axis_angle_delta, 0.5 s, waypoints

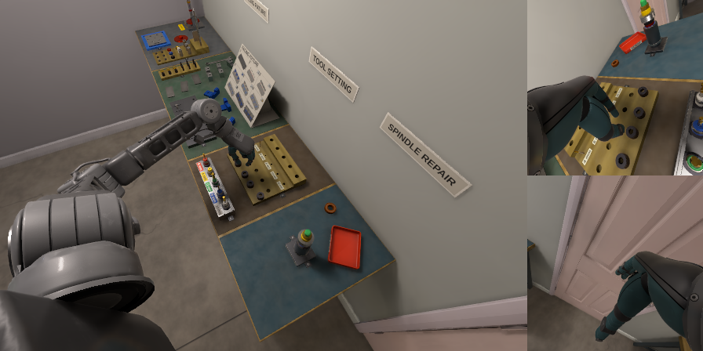R 344 -400 484, 0 0 -100, 100 0 0, 96, tips 15 -12 123, 21 106 124, 4 106 125, -13 107 122. L 358 554 107, 0 0 -100, -75 66 0, 7, tips 15 -31 124, 15 -63 126, 6 -44 74, -10 -40 66. Base. Head 63 56. Camera 192 63 783, 25 50 -83, 89 -45 0

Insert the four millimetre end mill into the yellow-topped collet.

right position: 0.0 0.0 0.0
left position: 11.9 10.8 -3.1; rotation: 0.02 -0.01 1.00 10.9; gripper: 0.7; thumb: 0.0 0.0 0.0; index: 0.0 0.0 0.0; middle: 0.0 0.0 0.0; ring: 0.0 0.0 -0.1
base: 0.0 0.0 0.0
